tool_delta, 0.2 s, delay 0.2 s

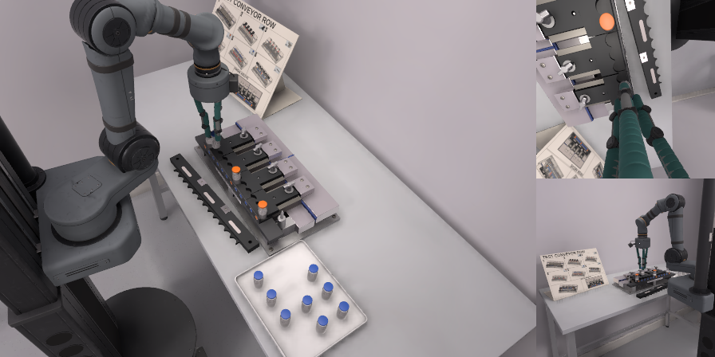R -136 766 837, 0 100 -1, -48 -1 -88, 21. Base. Camera 1746, 1 75 66, 100 -1 0

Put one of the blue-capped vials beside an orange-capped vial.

R486490516501499500496 B500500500
